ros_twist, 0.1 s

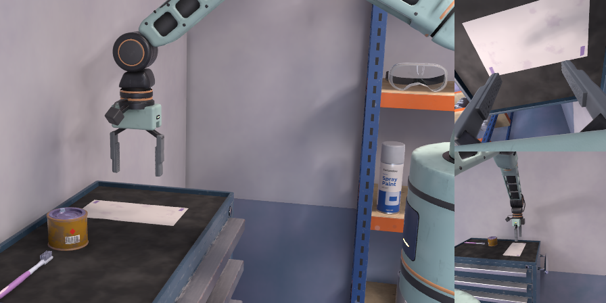R 692 -11 85, 0 0 -100, 100 -4 0, 80. Camera 269 1158 413, 20 -95 -23, -98 -21 2

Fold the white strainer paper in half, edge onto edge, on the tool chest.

twist: {linear: {x: 0.002, y: 0.012, z: 0.000}, angular: {x: 0.00, y: 0.00, z: 0.01}}
gripper: {position: 0.080}
